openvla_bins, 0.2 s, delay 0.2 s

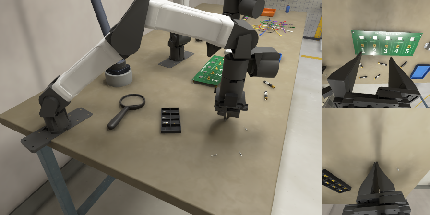R 191 24 701, 1 86 52, 97 13 -23, 2. L 195 -212 874, 2 79 61, 61 -50 62, 75. Camera 436, -2 -82 -57

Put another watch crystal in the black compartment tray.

123 122 123 128 126 130 5 128 128 128 128 128 128 255
